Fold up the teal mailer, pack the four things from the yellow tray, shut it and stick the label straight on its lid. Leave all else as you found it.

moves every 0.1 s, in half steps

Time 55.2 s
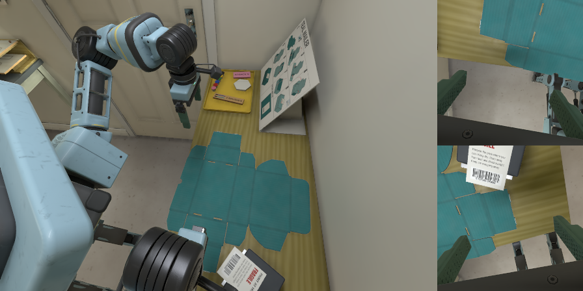C556 R480622249500600500477500403110e447582181 L473615356501600501477501403110e405578387

hold
hold
L498504502498498500500
L498508502498496500500
L497512505496496501500e500520510
L495518505494494501500e501532516
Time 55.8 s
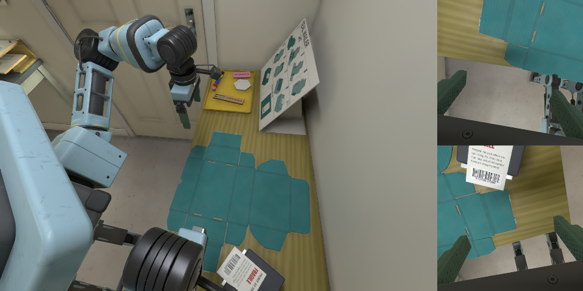C556 R480622249500600500477500403110e447582181 L472617357501600498479498402110e404580389

L495522505492492502500e499534516
L496526503492490502500e501538516
L496530499490490502500e505544517
L497534495491490504500e510550518
L500536490491492504500e516554517
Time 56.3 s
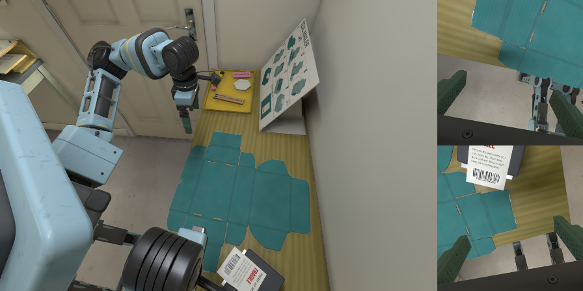C556 R480622249500600500477500403110e447582181 L471625357499599489489489401110e405592393

L503538483491494504500e520560517
L506538476491494506500e529560513
L508536468491496506500e536554507
L511532461495498505500e542552504
L510528457497498505500e547546499
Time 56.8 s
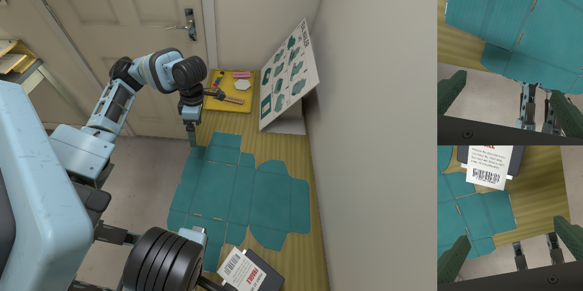C556 R480622249500600500477500403110e447582181 L473635348495598481494481402110e414608396

L513524455498500502500e552538494
L513518451500502502500e556532493
L513512451504504501500
L513508451506504499500
Re500502500 L511506451508504498500e553510481
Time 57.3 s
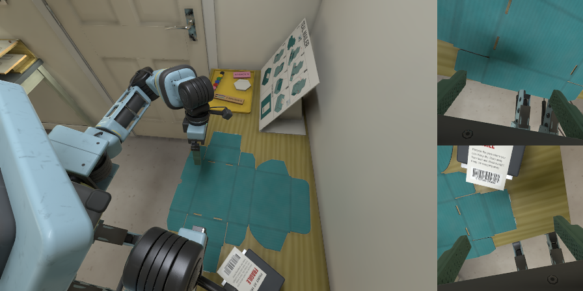C556 R480622249500600500477500403110e447582181 L477640335493599484492484402110e429616393

L510502455508504498500e553502479
L510496457509504496500e551494480
Re500500500 L507496464511504496500e543488479
L506494470511504494500e537488482
L505492475509502494500e533488483
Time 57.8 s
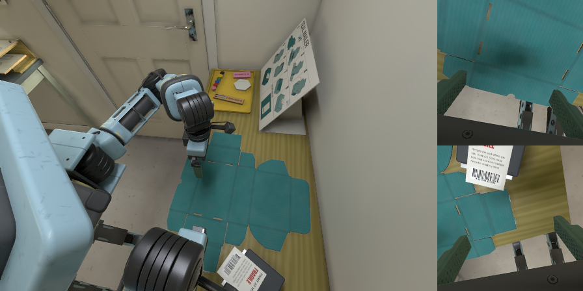C556 R480622249500600500477500403110e447582181 L479639325497600494488494401110e442615387

Re498496500 L504494479509502496500e526484485
L503496483507500496500e518486488
L502496487505500495500e513492491
L503496493e509494492
L502498498502500500500e504496497
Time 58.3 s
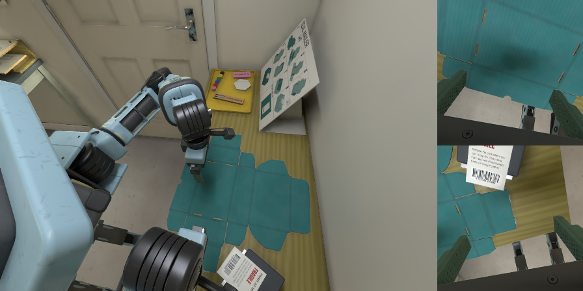C556 R480622249500600500477500403110e447582181 L480637321500600500487500401110e447611384

hold
hold
hold
R500496500e504506499 L500496500
R498484500e509510502 L500484500e507504496
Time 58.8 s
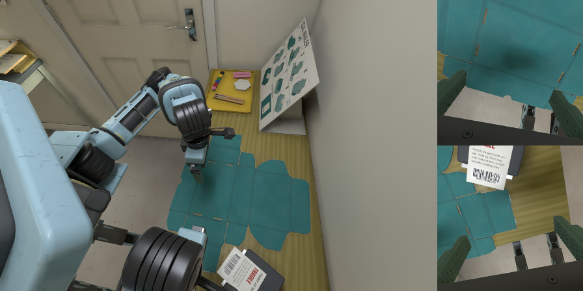C556 R480621249500600500477500403110e447582181 L480636321500600500487500401110e447611384

R498468500e509504504 L500468498500500498500e515506491
R500454500500500498500e507492507 L500456500e514494489
R500450500e504482509 L498450500e507474493
R500456500e502478508 L498456500e501464496
R500458500e500476508 L500458500e498458498
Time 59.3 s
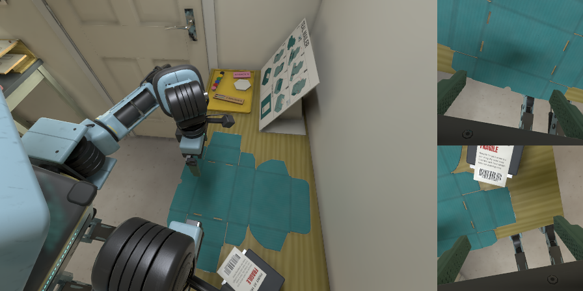C556 R480609249501600500477500403110e448580183 L480624321501600500487500401110e449607382

R500466500e499480506 L502466500e496464499
R500472500e501484506 L500472500e498470498
R502478500500500502500e503486504 L500478500e496470501
Re502494502 L502488500500500502500e494478499
hold
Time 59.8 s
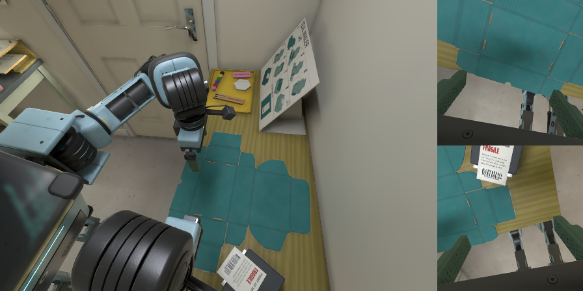C556 R480603249500600500477500403110e449575184 L480618321500600500488500401110e449598382

L500502500
hold
hold
hold
B499502500
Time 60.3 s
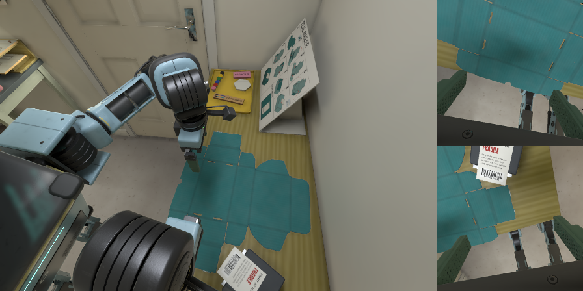C556 R480603249500600500477500403110e449576184 L480618321500600500487500401110e449598382

B498506499
B496510498
B494514497
B493518497
B492522496
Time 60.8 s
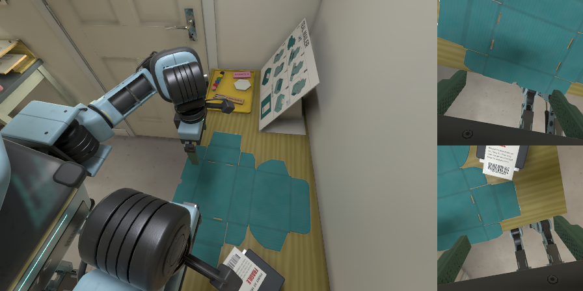C556 R479603255500600500476501403110e447576190 L479618328500600500487500401110e449598388

B491525495
B489528495
B488531494
B487533494
B487535494
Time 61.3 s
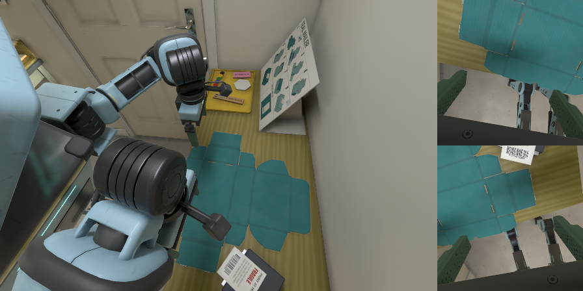C556 R476603271500600500474500404110e444576205 L479618343500600500484500401110e449598403

B486536493
B486537493
B486537493
B486537493
B486536493
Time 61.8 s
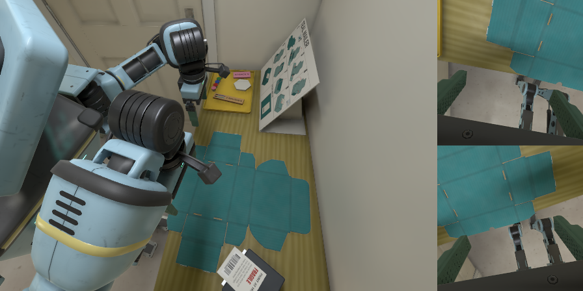C556 R474603290500600500471500404110e439576225 L478618362500600500482500402110e450598422

B487535494
B487534494
B488532494
B489529494
B490525495
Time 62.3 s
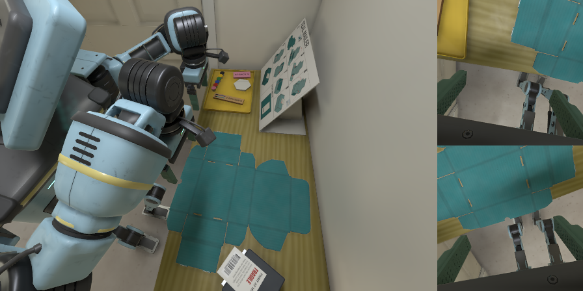C556 R472603306500600500469500405110e436576243 L478618379500600500479500402110e452598440

B491522496
B493519497
B495515497
B496511498
B497507499
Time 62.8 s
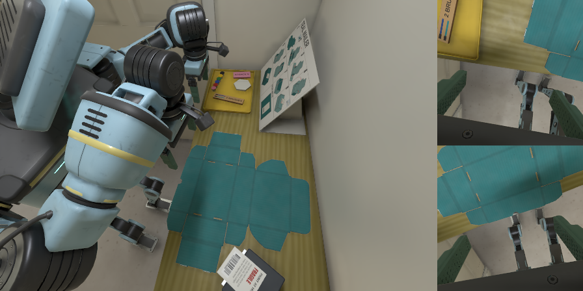C556 R472603314500600500468500405110e435576252 L478618386500600500478500402110e453598449

hold
hold
hold
hold
hold
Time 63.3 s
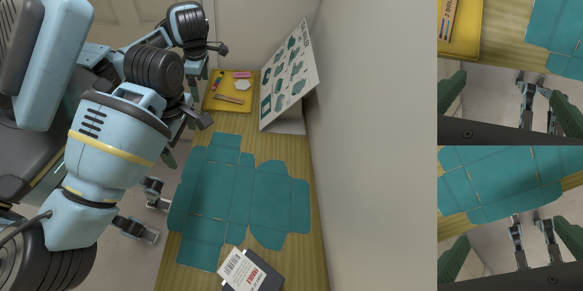C556 R472603314500600500468500405110e435576253 L478618387500600500478500402110e453598450

hold
hold
R499500504502502502500
R498502511506504501500
R497502515511506502500e499500494
R493500518513506504500e496498489
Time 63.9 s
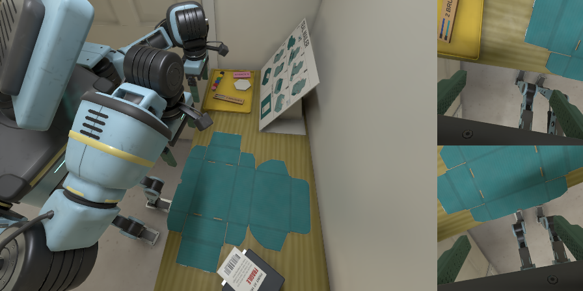C556 R471604316499600505465504406110e435576252 L478618387500600500478500402110e453598450

R492500522517508505500e498500490
R491500528520512506500e498504488
R488496533522514510500e498502490
R487492535527516511500e497500486
R485490540529518513500e497502484
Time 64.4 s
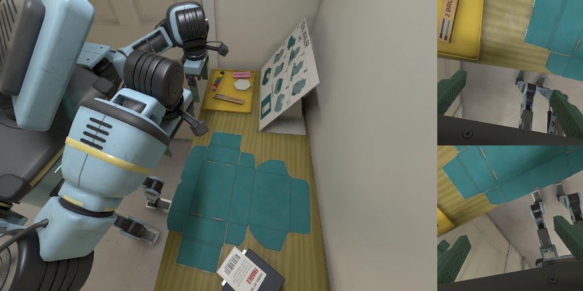C556 R468603324494597525454520414110e434576249 L478618387500600500478500402110e453598450

R484486544532522516500e497504482
R483480546534524520500e496504480
R483472546535526524500e497504482
R483464546538528529500e496506480
R485456546539532533500e493504477
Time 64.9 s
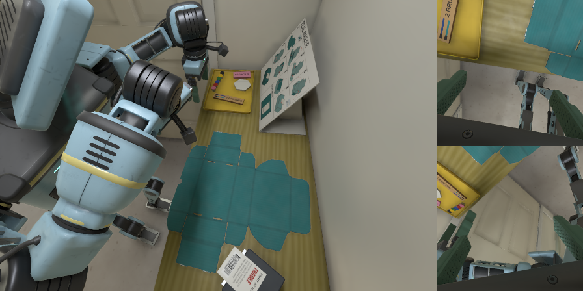C556 R464596337486581557430533437110e433577245 L478618387500600500478500402110e452598450

R488450543540534537500e493504477
R491440538541534543500e493504477
R497434535542536547500e493508475
R505428527543538553500e493510473
R514424520544538559500e490508471
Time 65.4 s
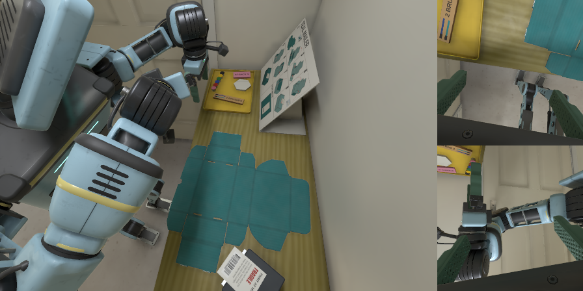C556 R462579348484544588404513476110e431578238 L478618387500600500478500402110e453598450

R525420511543538563500e491506475
R533420502544536567500e491508475
R543424491545536573500e491510475
R553432481546536577500e491512475
R563440469546536581500e489508474
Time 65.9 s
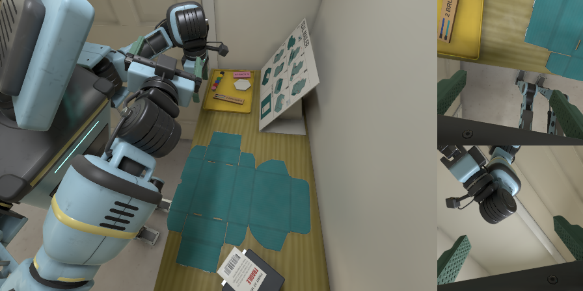C556 R473558347505499600413451504110e428580231 L478618387500600500478500402110e453598450

R571450457545534583500e489510474
R578466450546534587500e492512479
R581484443548532588500e489512478
R579504437548532588500
R576522432546532589500
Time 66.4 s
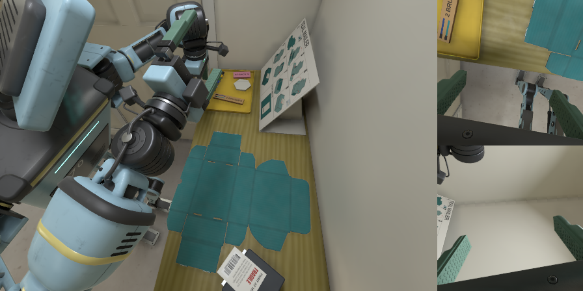C556 R494551332548478585478403487110e425582225 L478618387500600500478500402110e453598450

R570542429546532589500
R563562426546534589500
R549580427544534587500
R535592430541534586500e488506482
R519600433537536582500e489504484
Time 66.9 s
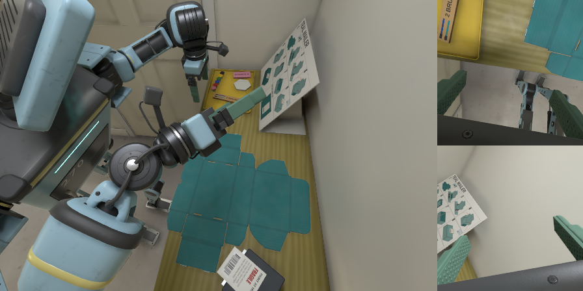C556 R509569312581503558543430443110e422585219 L478618387500600500478500402110e453598450

R503608434534538581500e489506484
R488612437530538578500e489508484
R472610440525538575500e489506486
R457608445522540571500e489502488
R445600448517538568500
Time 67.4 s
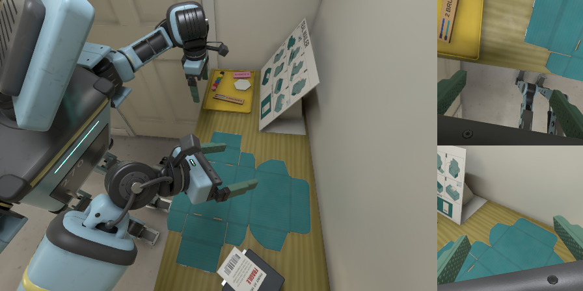C556 R504600295579551534546487412110e419588214 L478618387500600500478500402110e453598450

R435590452513536565500
R430584455508536562500
R425574460503534556500
R423562460500532553500
R423552462499528549500
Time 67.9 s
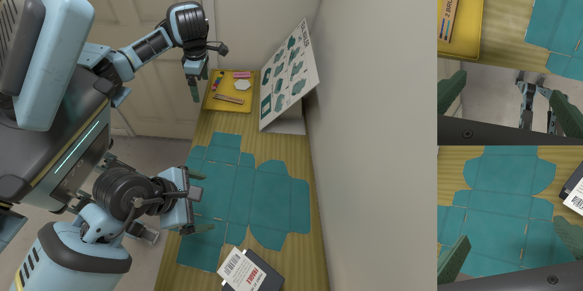C556 R484622283548586518513513402110e416589211 L478618387500600500478500402110e453598450

R424544466496526544500
R429534469494524540500
R435526472493520536500e495506493
R440520475494516530500e497510496
R447514478493514526500e495506493
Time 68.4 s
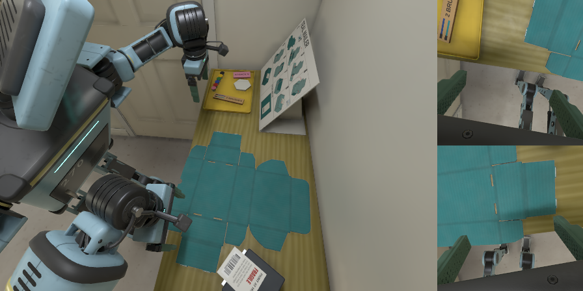C556 R464631275517598506487509401110e413590208 L478618387500600500478500402110e453598450

R455510480494512522500e498502498
R462508483494510520500e497504496
R471504487495508515500
R480502492496506511500
R487502494497504507500
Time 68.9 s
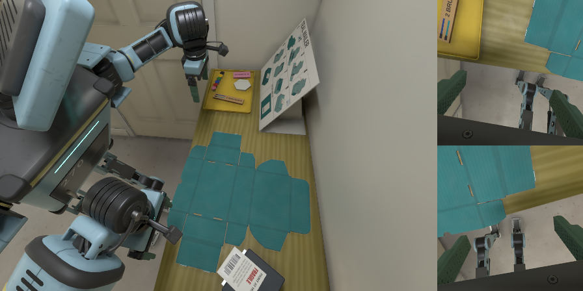C556 R454632271501600501478501403110e413591207 L478618387500600500478500402110e453598450

hold
hold
R500502500500500500460 L500502498500500500460
R500510500500498500460 L498514488500500500460e502494498
R500520500500498500460 L495530474500500500460e505494495
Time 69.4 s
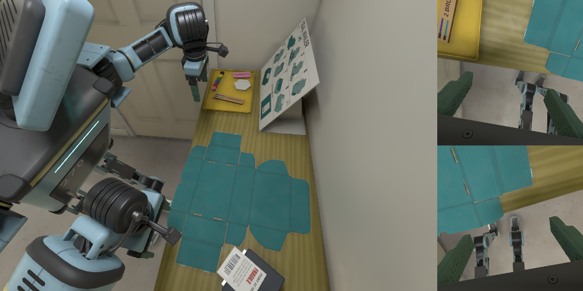C556 R454634270500600500477500403093e412591207 L478619386500600500478500402087e453598450

R500534500500500500460 L492548461500500500460
R500544502500500500460 L492560449500502500460
R500546502500500500460 L491564445500502500460
R500548502500500500460 L489566445498500500460
R500546500500500500464 L490568449498500500470
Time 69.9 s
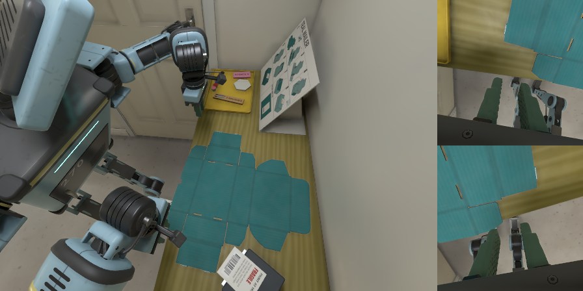C556 R454645271500600500477500403021e413597207 L476635372500600500478500403015e459602443

R498546500 L491572453
R500546502 L495576464e515526481
R500546502 L498578478
R500538500 L498564490
R500524500 L498546498
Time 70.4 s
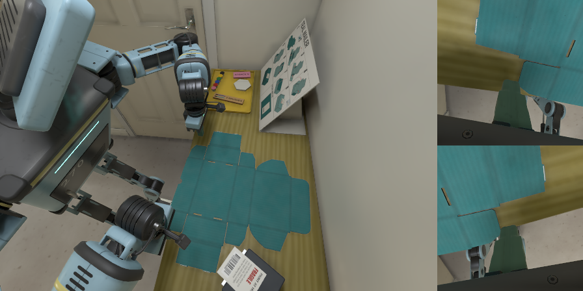C556 R454657271500600499477499403000e413604207 L475656364500600500478500403000e462610438

R500512500 L498524500
hold
R500500500 L500500500
hold
R500504500 L500504500
R500526502 L502526498
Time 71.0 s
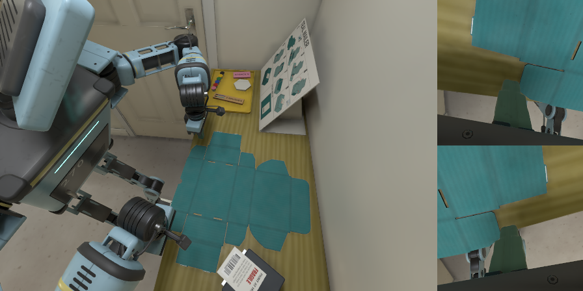C556 R454659271500600500477500403000e413605207 L475659364500600500477500403000e462611439

R501548504e500518502 L501548496
R501548506 L499546496
R501532504 L499532496
R500516502502500500500 L500516498
hold
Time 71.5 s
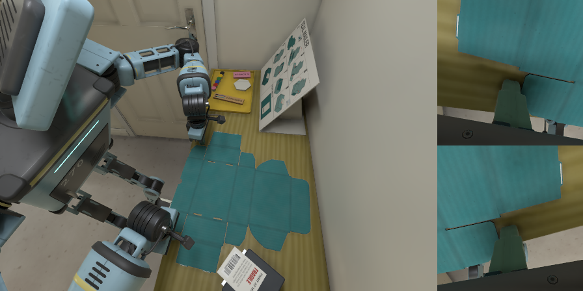C556 R454669272500600500477500403000e413610207 L475669363500600500477500403000e462615438

hold
R500504500 L500506500
R500508500 L500508500
hold
hold
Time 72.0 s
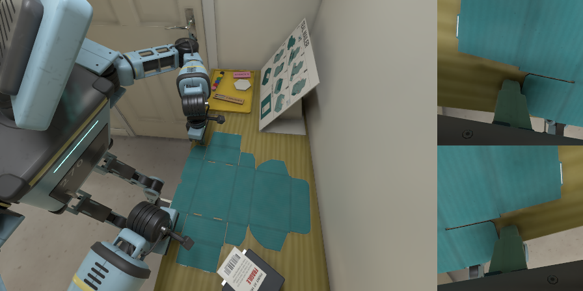C556 R454669272500600500477500403000e413610207 L475669363500600500477500403000e462615438

R502506510 L498508490
R503504518 L497506482
R503504518 L496504480
R502500510 L497502486
R502496510 L498496488496502501500
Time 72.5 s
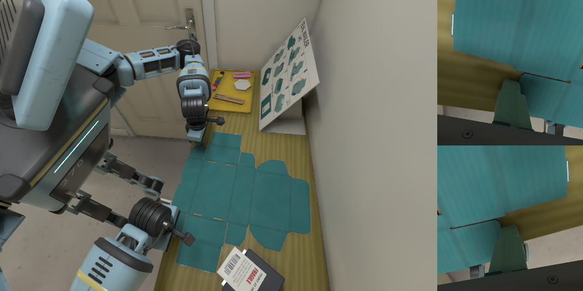C556 R454669274499600499477499403000e414610209 L474669361500600502478502402000e463616436

R502488510 L498488488
R502480512 L498480488
R503476514 L496476489
R503474516 L495476487
R503474518 L495476483
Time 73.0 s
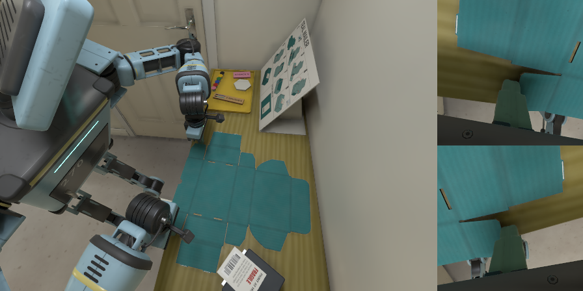C556 R454663275499600499477499403000e415608210 L474663360500600501478501403000e464614435

R504476522 L496476478
R504480522 L496480480
R501494506 L499494496
R495510487 L502510512
R493520477 L504520522
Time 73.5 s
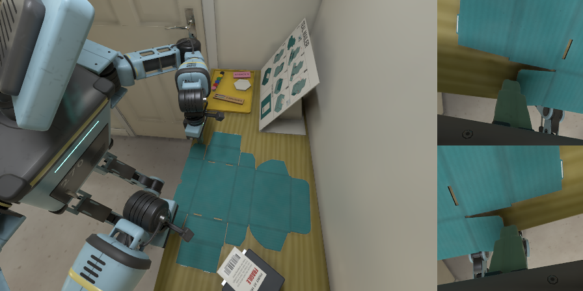C556 R454661274500600500477500403000e416606210 L474661360500600500477500403000e464613435

R493526475e480506482 L507524525
R497534486 L503532516
R502536498 L500538502e496508503
R502524508 L498526488
R502508512 L496506480498500500500
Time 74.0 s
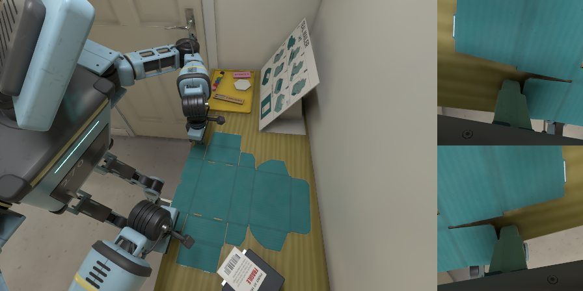C556 R454669273500600500478500403000e413610208 L474669361500600500477500403000e462615437

L497492484488500502500
R500500502 L498486490478500504500
L496480491471500508500
L495476487467500509500
L494478479469500508500
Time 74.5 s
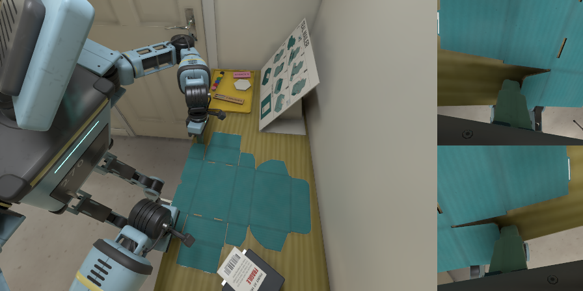C556 R454669273500600500477500403000e414610208 L474664358495597476478476406000e457614444

L492480471473500507500
L490484461483500505500
L489490453496500501500
L488494447504500499500
L487498445508500498500e544506444
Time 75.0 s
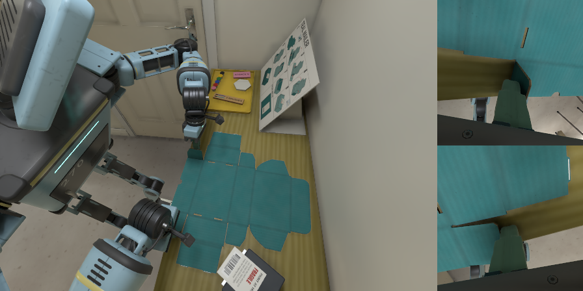C556 R454669273500600500477500403000e414610208 L471660346492595469479468408000e460616440

L487508445510500498500
L488518447511500496500
L491524453
L497524462502500500500
L498520480
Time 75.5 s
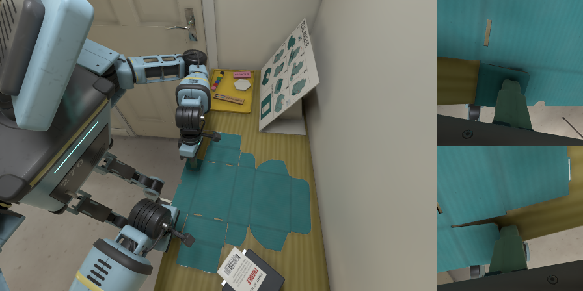C556 R454669273500600500477500403000e414610209 L469665333494597475478474406000e469620424

R500500502 L499514494
R501500504 L500508500
R502500508502500500500
R502494510512500498500
R502486512523500493500
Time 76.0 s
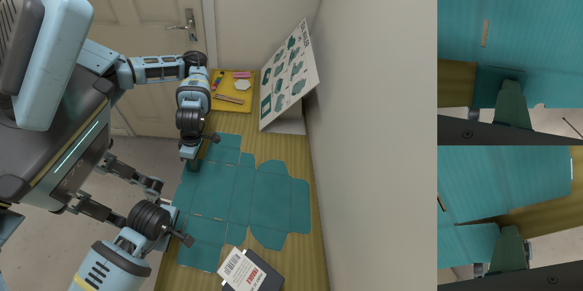C556 R454667274501600506477506403000e413610208 L469666333494597475478474406000e470621423

R503480514531500492500 L500506500
R503478516533500493500
R506478521531500494500
R508480529527500493500
R510484541517500495500
